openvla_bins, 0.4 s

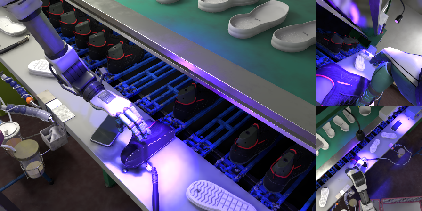R -72 70 874, 40 83 38, 67 1 -74, 96, tips 15 -12 123, 21 106 124, 4 106 125, -13 107 122. Camera 1552, 0 -73 -68

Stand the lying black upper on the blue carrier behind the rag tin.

131 145 142 128 128 128 230 128 136 129 128 120 129 128 121 128 128 121 128
